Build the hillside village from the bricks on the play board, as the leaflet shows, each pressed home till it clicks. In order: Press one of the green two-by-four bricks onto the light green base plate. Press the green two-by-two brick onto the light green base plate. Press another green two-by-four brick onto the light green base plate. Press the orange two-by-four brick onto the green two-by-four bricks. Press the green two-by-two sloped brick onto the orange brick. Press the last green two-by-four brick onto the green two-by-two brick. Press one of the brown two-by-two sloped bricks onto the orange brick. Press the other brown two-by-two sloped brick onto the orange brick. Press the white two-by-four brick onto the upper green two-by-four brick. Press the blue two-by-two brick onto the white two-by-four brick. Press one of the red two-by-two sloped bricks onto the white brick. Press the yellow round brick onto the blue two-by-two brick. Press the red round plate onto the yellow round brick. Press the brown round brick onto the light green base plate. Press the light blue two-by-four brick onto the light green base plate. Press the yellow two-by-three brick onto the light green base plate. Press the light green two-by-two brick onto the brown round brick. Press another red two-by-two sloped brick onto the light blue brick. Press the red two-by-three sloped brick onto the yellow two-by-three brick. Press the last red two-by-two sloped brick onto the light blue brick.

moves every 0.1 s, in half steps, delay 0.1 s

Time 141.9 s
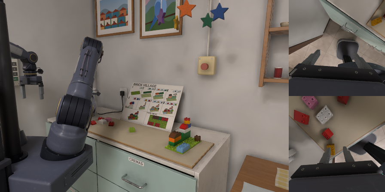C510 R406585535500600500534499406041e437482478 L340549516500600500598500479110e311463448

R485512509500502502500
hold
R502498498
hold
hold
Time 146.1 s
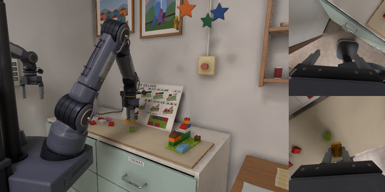C510 R485577499499600501557501418031e473469440 L340549516500600500598500479110e312463448

R614486446500488498500
R612488446498490500500
R614488444498490500500
R612490446500488498500
R614490446500488498500
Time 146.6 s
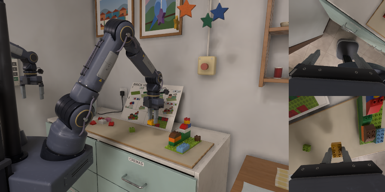C510 R516574484499600500565500424031e478470433 L340549516500600500598500479110e312463448

R612492446500490498500
R612498444500490500500
R612504444500490500500
R609514448500490498500
R585542460500492498500
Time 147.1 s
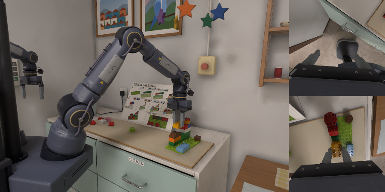C510 R547574469499600500572501430031e487476433 L340549516500600500598500479110e312463448

R560570470500494498500
R531570484500496498500
R513552491
R502524498
R498506498
